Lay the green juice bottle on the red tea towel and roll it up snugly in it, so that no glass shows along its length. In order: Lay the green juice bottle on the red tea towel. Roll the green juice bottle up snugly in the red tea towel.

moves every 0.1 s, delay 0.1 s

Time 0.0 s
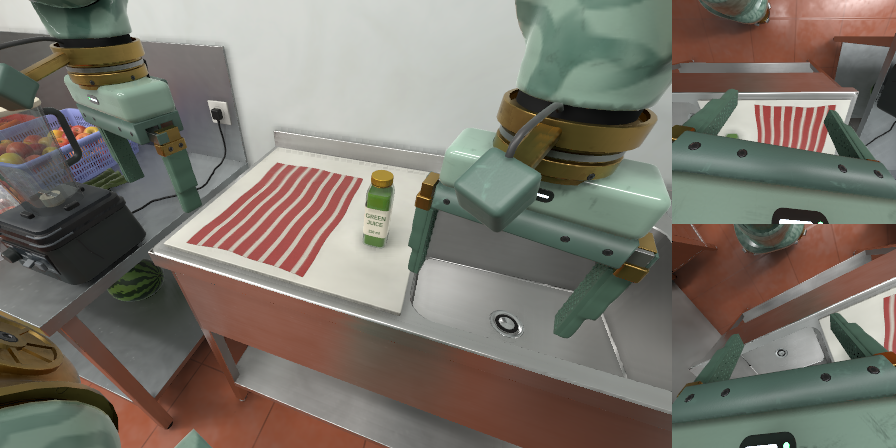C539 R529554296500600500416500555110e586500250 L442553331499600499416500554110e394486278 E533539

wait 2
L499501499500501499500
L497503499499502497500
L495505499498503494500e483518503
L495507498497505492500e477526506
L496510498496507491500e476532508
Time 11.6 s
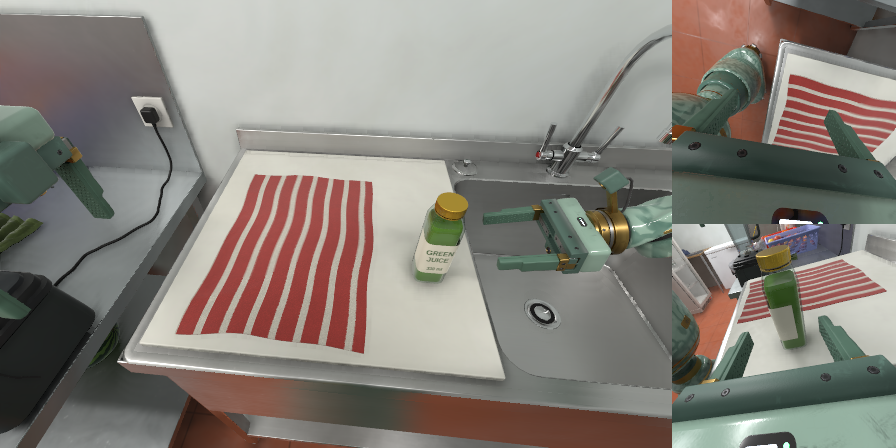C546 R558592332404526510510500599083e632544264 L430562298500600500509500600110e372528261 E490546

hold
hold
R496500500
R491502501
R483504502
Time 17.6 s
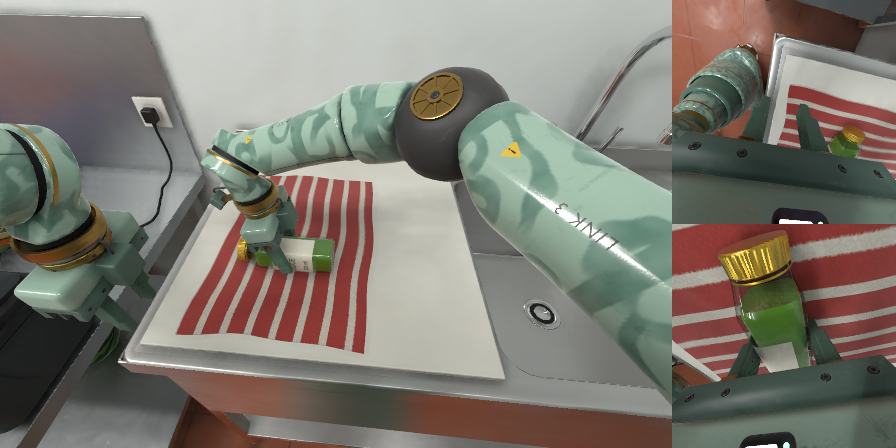C546 R475614341525597498510500599054e521533312 L433592300500600500510500599035e372549262 E490546

R501500499 L503504501500500501500
R500495500500500501500e505501503 L506507503500500503500
R500487500500500502500 L508510504501500504500
R500475500500500503500 L510511505501500504500
R500467497500500504494 L510511505500500504500
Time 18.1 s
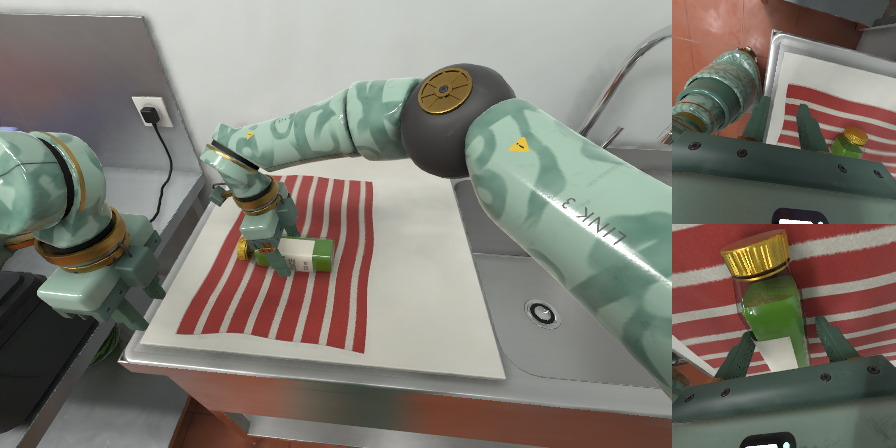C546 R475612341525597498510500599077e523531313 L435595301496600500510500599035e375550266 E490546

R505471489501500507500 L509511505501500504500
R511480481501500510491 L509512505501500503500
R517490472501500514500 L510512505501500503500
R520497465501500516492 L510512505500500504500
R521502461501500516500 L509511504500500504500
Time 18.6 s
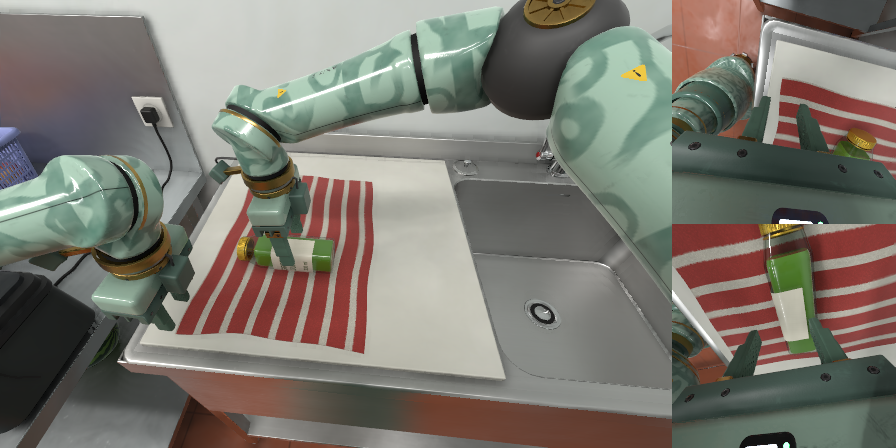C546 R479600333509600500510499599061e541519317 L440602304490599501510500599035e381553273 E490546

R522506461501500516491 L509511504501500504500
R522510460501500515500 L507513504501500503500
R522513461500500514491 L506513503501500502500
R522516462500500513500 L503514501
R520517466500500512500 L502514501500500501500
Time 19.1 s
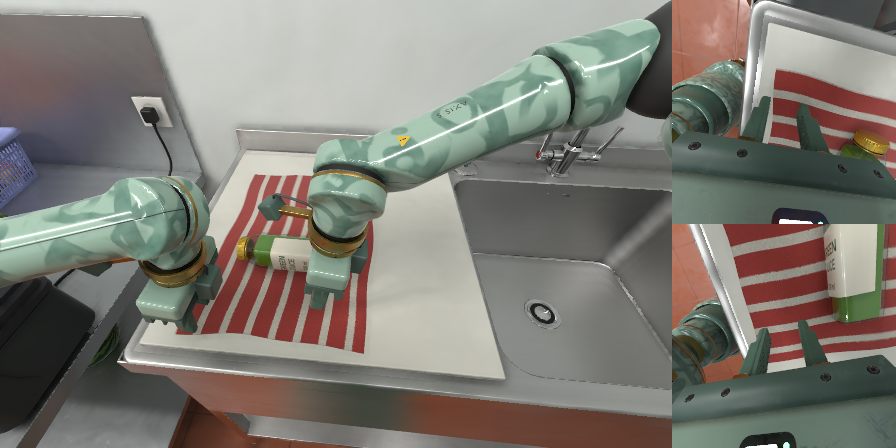C546 R491603313479598502510500600036e569521318 L444609307483599502510500599035e387556278 E490546

R513519475500500508500 L501511500
R507520486500500504500 L500507499
R503516495 L499503500
R501510498
R500505499
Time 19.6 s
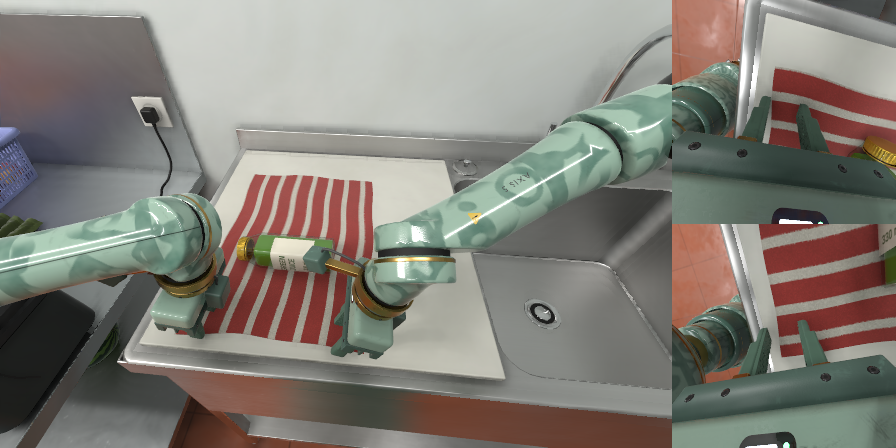C546 R497613302467594503510500600036e580531317 L445615307482598502510500599035e388560278 E490546

R500501500
hold
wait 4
R501500500
hold
hold
